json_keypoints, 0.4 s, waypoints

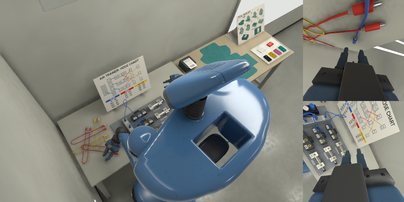R 434 -279 342, 60 30 -74, 79 -37 50, 22. L 373 310 55, -11 71 -69, -99 -15 0, 33. Base. Camera -169 431 1586, 38 -37 -85, -65 -76 4
{"right": {"points": [361.7, -314.9, 430.8, 417.6, -271.7, 331.6, 450.8, -287.2, 352.4]}, "left": {"points": [386.6, 224.6, 138.2, 347.0, 306.3, 55.2, 399.9, 314.3, 55.2]}, "base": [0.0, 0.0, 0.000]}

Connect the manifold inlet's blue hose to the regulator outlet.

{"right": {"points": [361.5, -315.1, 430.5, 417.5, -271.9, 331.3, 450.6, -287.3, 352.2]}, "left": {"points": [386.9, 224.7, 127.6, 347.4, 306.3, 44.5, 400.3, 314.4, 44.6]}, "base": [0.0, 0.1, 0.000]}
